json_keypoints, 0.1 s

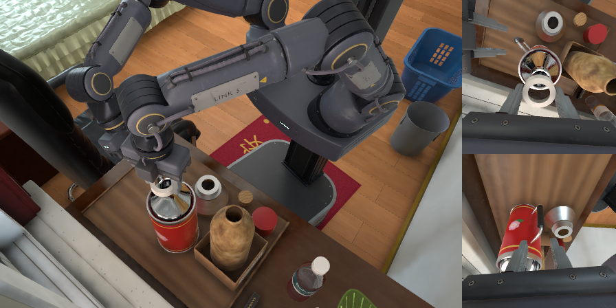R 587 -12 223, -18 42 -89, -91 -41 -1, 38. L 605 105 310, 0 0 -100, -50 87 0, 52. Base. Camera 724 427 889, -38 -42 -82, -78 62 5
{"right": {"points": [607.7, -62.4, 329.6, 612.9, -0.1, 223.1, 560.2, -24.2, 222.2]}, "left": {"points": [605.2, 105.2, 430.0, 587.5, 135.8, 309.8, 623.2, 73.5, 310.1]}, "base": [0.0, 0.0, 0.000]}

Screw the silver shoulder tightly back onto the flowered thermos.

{"right": {"points": [613.6, -60.0, 307.8, 611.2, 0.4, 200.1, 561.7, -29.9, 199.9]}, "left": {"points": [604.7, 105.6, 430.3, 589.0, 133.1, 310.2, 621.0, 77.2, 310.5]}, "base": [0.1, 0.0, 0.000]}
